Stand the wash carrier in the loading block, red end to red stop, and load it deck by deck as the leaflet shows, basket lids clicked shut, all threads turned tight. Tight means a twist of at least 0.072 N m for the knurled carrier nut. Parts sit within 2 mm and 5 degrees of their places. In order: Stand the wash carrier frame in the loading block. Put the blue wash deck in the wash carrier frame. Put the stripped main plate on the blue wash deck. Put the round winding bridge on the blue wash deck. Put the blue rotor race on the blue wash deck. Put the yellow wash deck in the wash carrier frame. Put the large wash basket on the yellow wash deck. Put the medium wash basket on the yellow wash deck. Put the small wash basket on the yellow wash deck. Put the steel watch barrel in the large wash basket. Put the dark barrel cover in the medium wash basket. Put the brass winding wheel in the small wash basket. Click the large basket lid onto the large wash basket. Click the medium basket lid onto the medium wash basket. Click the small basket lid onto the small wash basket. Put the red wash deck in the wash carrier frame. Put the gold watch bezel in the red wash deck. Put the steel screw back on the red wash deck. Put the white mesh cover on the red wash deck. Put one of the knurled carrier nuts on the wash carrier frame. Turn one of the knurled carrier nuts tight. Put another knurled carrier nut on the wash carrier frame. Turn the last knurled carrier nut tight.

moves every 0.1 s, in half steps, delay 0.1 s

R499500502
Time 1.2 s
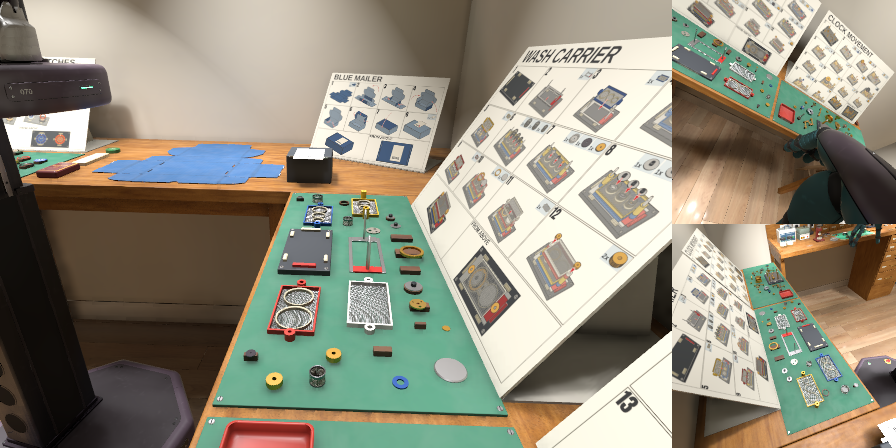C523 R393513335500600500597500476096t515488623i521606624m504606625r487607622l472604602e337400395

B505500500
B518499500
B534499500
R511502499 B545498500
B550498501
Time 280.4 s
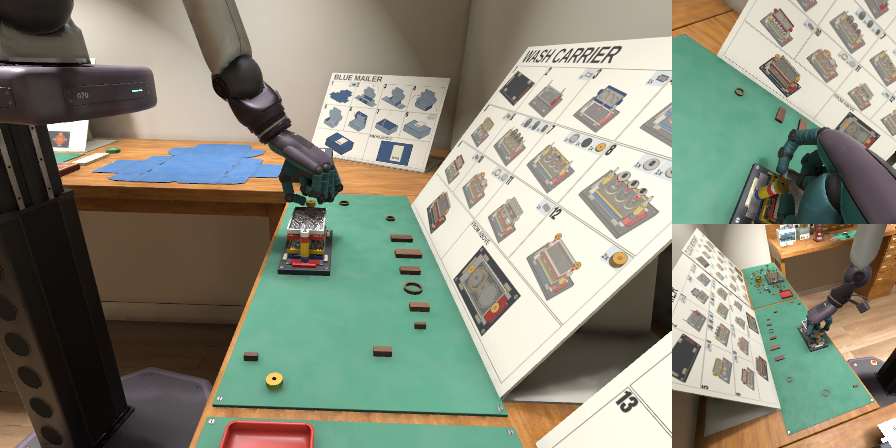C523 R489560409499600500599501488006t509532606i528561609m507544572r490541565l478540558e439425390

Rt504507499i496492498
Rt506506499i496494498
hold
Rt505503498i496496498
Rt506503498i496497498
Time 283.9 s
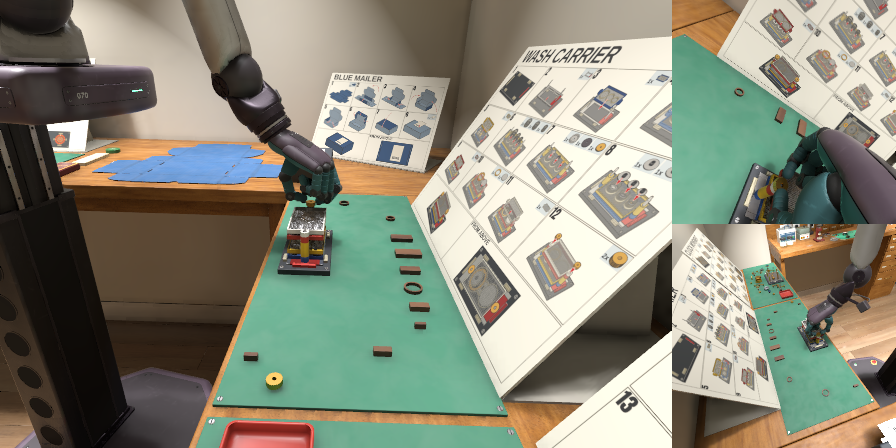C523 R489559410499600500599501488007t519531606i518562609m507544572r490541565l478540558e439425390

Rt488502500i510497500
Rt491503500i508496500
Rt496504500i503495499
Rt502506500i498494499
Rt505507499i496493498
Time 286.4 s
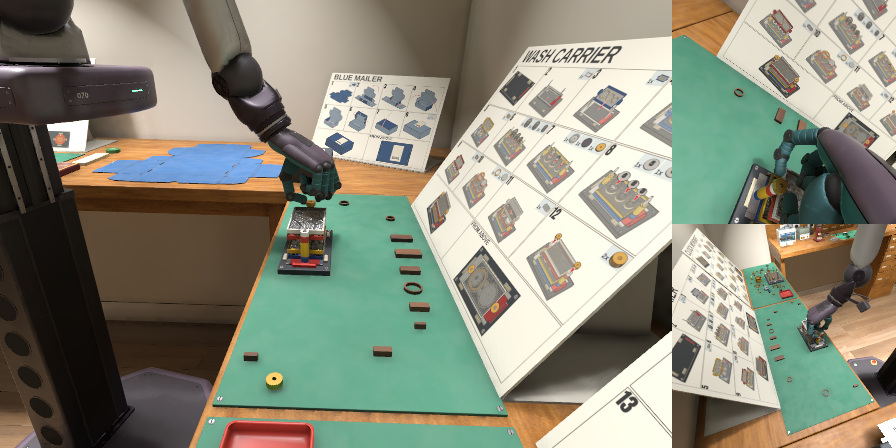C523 R489559409500600500599501488001t508535606i528557608m507544572r490541565l478540558e439424390

Rt505504499i497496499
Ri497496498
Rt506503498i496497498
Rt506503498i495497498
Rt507503497i495497497
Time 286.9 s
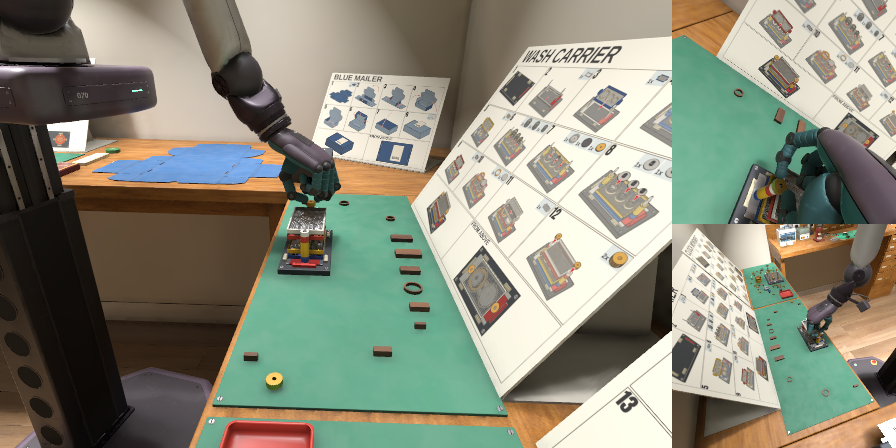C523 R490559409500600500599500488001t510535607i525557609m507544572r490541565l478540558e439424390

Rt508504497i496496497
Rt508504497i496496497
Rt507504497
Rt506505497
Rt504502498i500497499
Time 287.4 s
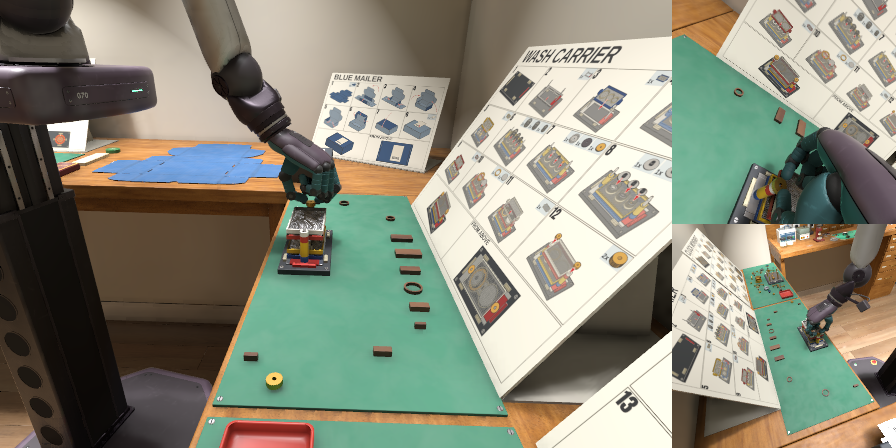C523 R489559409500600500599500488003t515533607i519559609m507544572r490541565l478540558e439424390

Rt504499498i500502499
Rt503497499i499505500
hold
Ri500503500
Ri501501500
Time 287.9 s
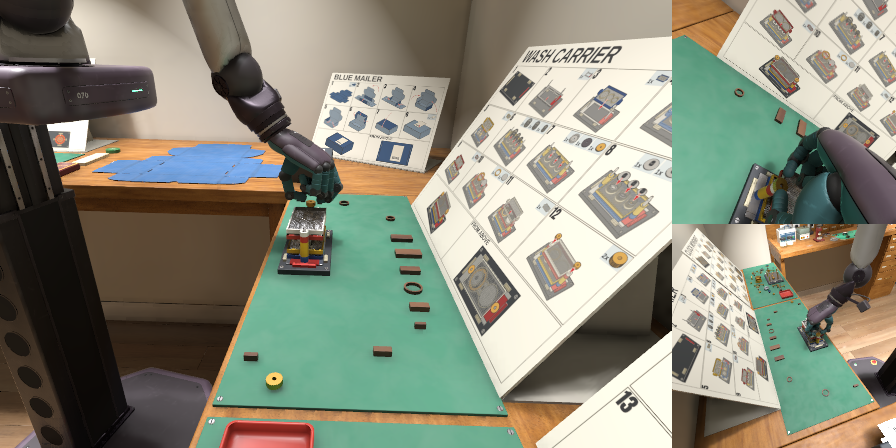C523 R489559410499600500599501488008t519531606i518563608m507544572r490541565l478540558e439425390

Rt499500500
Rt499500500i499500500
Rt499499500i499501499m500499501r500500501
Rm500499502l500500501
hold
Rt499501500i500499500
R497502500
Rr500499501l501499501
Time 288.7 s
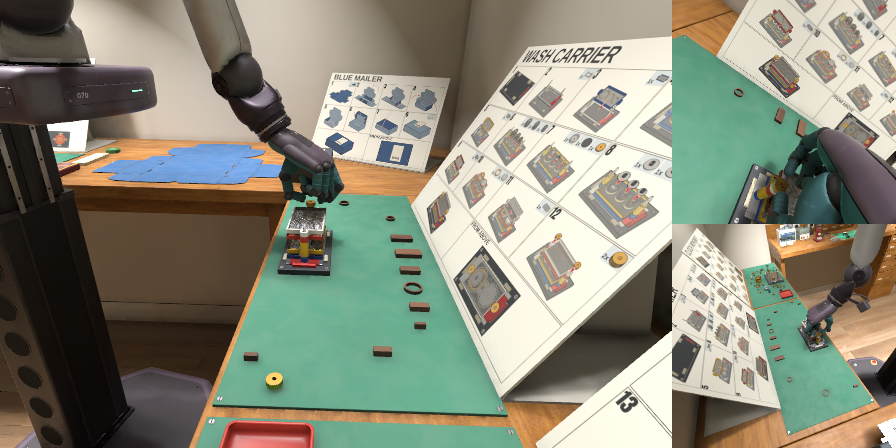C523 R489559409500600500599500488009t518530606i518564607m507543574r490541565l478540559e439424390

R497502500
hold
hold
Rt500504500i500495500
hold
hold
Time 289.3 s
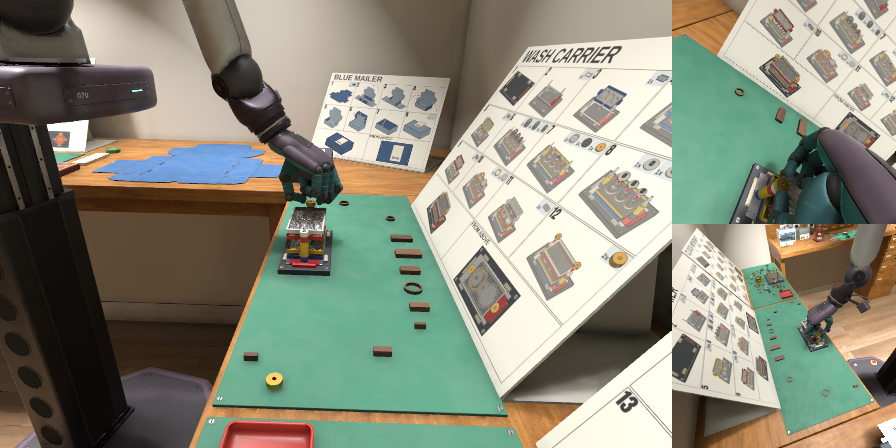C523 R489559410499600500599501488005t517532606i518561608m507543574r490540566l479539560e439425390

Rt500499500i500499500
Rt501501499i501498499m500500499r500500499l500501499
R498500499t501502498i501496498m500500497r500500497l500500497
Rl501500497
Rt500504499m500500497r500500497l501500497
Rm500500497r500500497l501501497
Rm500500497r500500497
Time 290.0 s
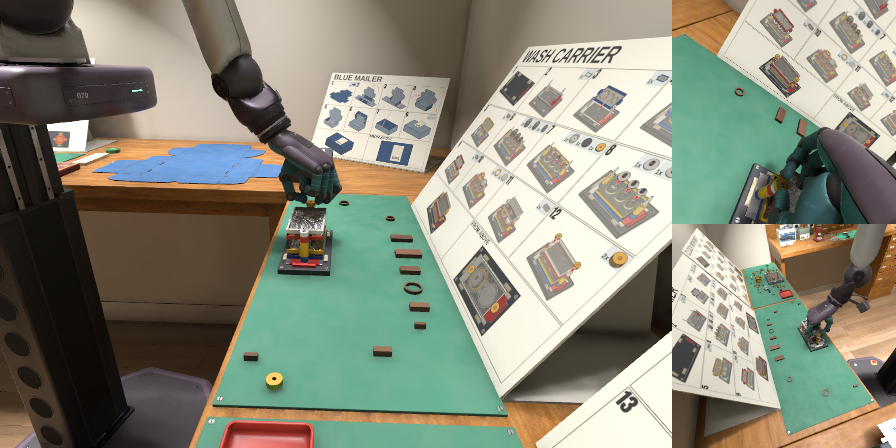C523 R489559409500600500599501488004t518533606i518560608m507543571r490540563l479539556e439425390

Ri500496498m500500497r500500497l500500498
Rm500500497r500500497l500500498
hold
Rm500500497r500501498l500501499
hold
hold
